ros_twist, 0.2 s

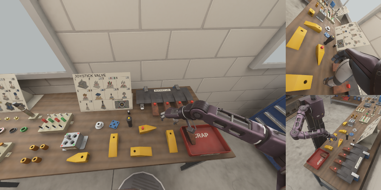R 435 -58 156, 12 -2 -99, 20 98 0, 56, tips 13 5 104, 20 74 105, 5 73 105, -9 34 55, -18 33 50. Base. Camera 131 15 652, 68 17 -71, 25 -97 0

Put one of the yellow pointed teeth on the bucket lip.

twist: {linear: {x: 0.000, y: -0.002, z: 0.000}, angular: {x: 0.00, y: 0.00, z: 0.00}}
gripper: {position: 0.057}
thumb: {thumb_x: 0.000, thumb_y: 0.000, thumb_z: 0.000}
index: {index_x: 0.000, index_y: 0.000, index_z: 0.000}
middle: {middle_x: 0.000, middle_y: 0.000, middle_z: 0.000}
ring: {ring_x: 0.000, ring_y: 0.000, ring_z: 0.000}
little: {little_x: 0.000, little_y: 0.000, little_z: 0.000}
cmd_vel: {linear: {x: -0.119, y: 0.159}, angular: {z: -0.21}}
